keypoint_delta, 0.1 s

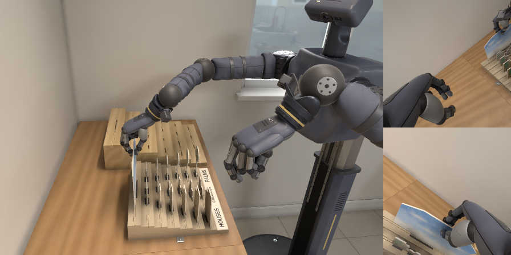R -162 513 829, -7 100 -1, -99 -7 -15, 0, tips 15 39 124, 23 52 125, 7 52 125, -10 42 56, -22 42 51. L 132 347 495, 0 100 0, 99 0 15, 19, tips 15 -30 124, 24 -64 125, 7 -64 125, -10 -40 66, -21 -39 60. Base. Camera 1549, 2 45 89, 100 -6 0

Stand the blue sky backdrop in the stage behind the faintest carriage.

R500500500t502516494i498492497m499493496r500500501l500500500 L500500500t500500500i500501500m500500500l499500500 B500500500
